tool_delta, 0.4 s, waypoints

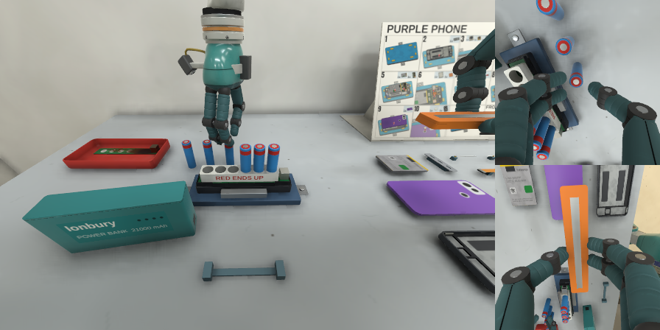R 263 67 176, -1 100 -1, 2 -1 -100, 18, tips 0 -18 145, 12 18 146, -12 18 146. L -36 155 301, -1 100 -2, 37 2 93, 25, tips 0 22 146, 12 -21 147, -12 -21 147. Base. Head 0 38. Camera 238, 0 62 79, 100 0 0

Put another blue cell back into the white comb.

R500500500500500500485t500531483i500477490m500477490 L500501521499500499490t500496500i500506500m500504500 B500500500
